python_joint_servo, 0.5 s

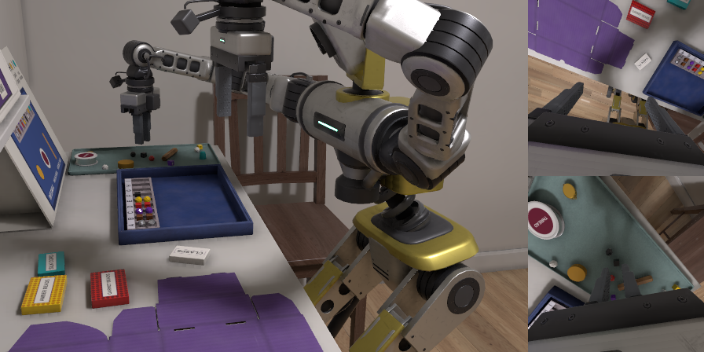R joints 101 84 -86 97 -87 105 -123, 373 -472 56, 0 0 -100, -69 -72 0, 22. L joints 144 41 -109 91 -49 108 -130, 378 205 263, 0 0 -100, 0 -100 0, 110. Torso joints 226. Base. Camera 674 960 456, -39 -86 -33, -92 40 2
right.servo_j([1.763, 1.475, -1.502, 1.699, -1.515, 1.826, -2.147])
right.gripper.move(0.022)
left.servo_j([2.521, 0.711, -1.894, 1.586, -0.858, 1.885, -2.269])
left.gripper.move(0.110)
torso.move(0.226)
base.move(0.000, 0.000, 0.000)

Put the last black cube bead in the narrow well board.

right.servo_j([1.748, 1.480, -1.510, 1.711, -1.526, 1.807, -2.139])
